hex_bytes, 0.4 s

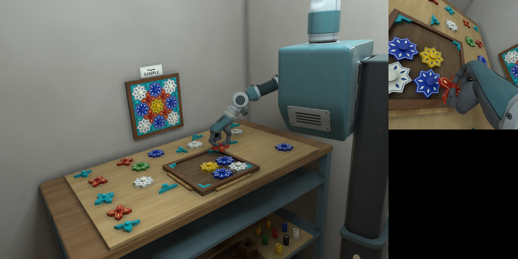R 76 506 1207, 1 100 -1, -98 1 -21, 4, tips 17 33 106, 18 60 108, 6 45 63, -10 42 56, -22 42 51. Base. Camera 580, -3 33 94, 100 8 0

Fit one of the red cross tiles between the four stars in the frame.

B748D082F80C7FE48CFFF800800800800800800800800800800800800800800800800800800
